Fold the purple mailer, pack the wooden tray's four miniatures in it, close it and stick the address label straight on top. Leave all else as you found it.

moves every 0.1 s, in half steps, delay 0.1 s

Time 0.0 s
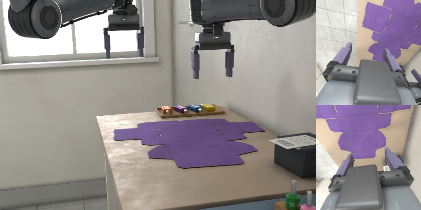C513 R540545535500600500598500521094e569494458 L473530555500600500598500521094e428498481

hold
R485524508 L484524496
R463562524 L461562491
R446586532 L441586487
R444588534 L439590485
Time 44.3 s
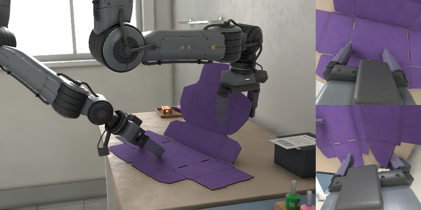C513 R549569503493599512586500551094e476515449 L493595521564566538551500414094e386514516

R462480477502500496460e455498475
R472488483505500495460e463496475
R476494485505500493460e463496474
R474498485505500489460e461496469
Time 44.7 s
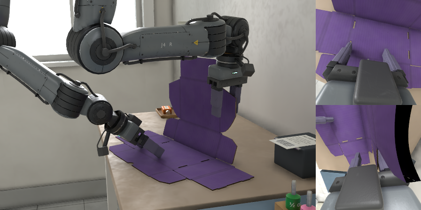C513 R542564498496599514586496551041e466514444 L493595521564566538551500414094e386514516

R479502488505500493500e471496476
R489504493502500498500e487498490
R487508490500500500500
R478510485502500496500
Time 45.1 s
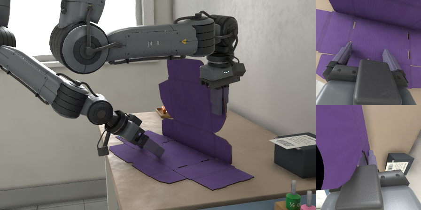C513 R538563496503598518586488551007e460513439 L493595521564566538551500414094e386514516

R466516478503498492500
R459520473505498491500
R455528471508500487500
R455534471508500483500
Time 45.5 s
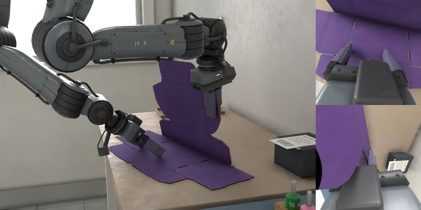C513 R533564493511597523584479550007e453511429 L493595521564566538551500414094e386514516

R455540471510498481500e496468381
R457544473512498479500e501462391
R470536482508500485500
R489520493
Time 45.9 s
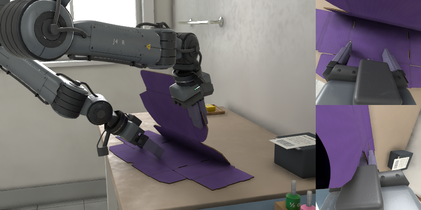C513 R524570488526591532579460547007e450503404 L493595521564566538551500414094e386514516

R517500512490500515500
R545478527480500534500
R545478527481500528500
R521496512492500513500
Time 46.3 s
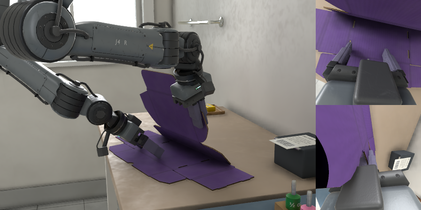C513 R527567490518594528582470549007e451507414 L493595521564566538551500414094e386514516

R500510500498500504534e497504524
R515506508493500511500
R547496528483500526500
R572488541485500526500
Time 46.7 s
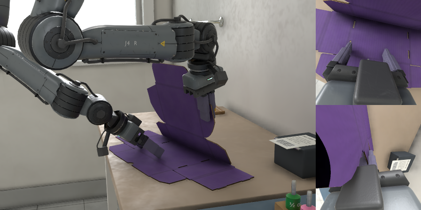C513 R531565492511597523584479550011e452510427 L492595521564566538551500414094e386514516

R574482539490500517500
R562486521491502507500
R560484505492506501500
R554490490496516496500
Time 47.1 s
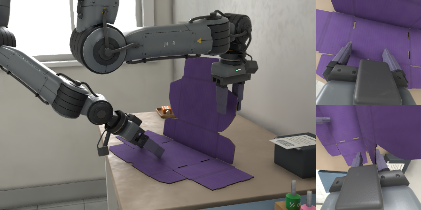C513 R547562500498599514586495551041e470515446 L493595521564566538551500414094e386514516

R543502475501528490500
R532510466505534489500
R530510463507536489540
R524514467509546493540
